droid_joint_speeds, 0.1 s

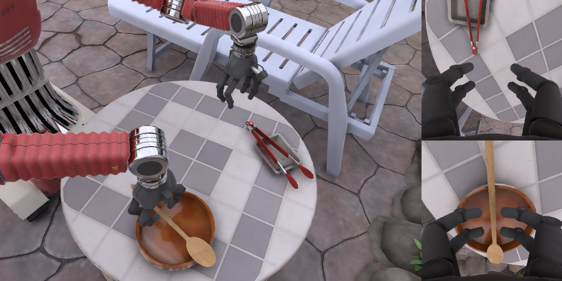R joints 113 6 -92 54 85 -81 -34, 748 -21 439, 1 2 -100, 13 99 2, 26, tips 18 -21 130, 18 21 130, -18 21 130, -18 -21 131. L joints 90 43 -39 81 61 -106 94, 715 369 516, 7 -3 -100, -32 -95 0, 61, tips 18 39 147, 18 -38 147, -18 -38 147, -18 38 147. Torso joints 21. Camera 985 -224 1092, -31 55 -78, 81 58 8

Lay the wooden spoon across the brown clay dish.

[0.17, 0.45, 0.10, 0.99, 0.02, -0.22, 0.52, 0.77, 0.000, -0.031, 0.000, 0.000, 0.023, 0.007, 0.000, 0.024, 0.001, 0.000, -0.031, -0.001, 0.00, 0.00, 0.00, -0.01, 0.00, 0.01, -0.01, 0.52, 0.000, 0.000, 0.000, 0.000, 0.000, 0.000, 0.000, 0.000, 0.000, 0.000, 0.000, 0.000, 0.000]
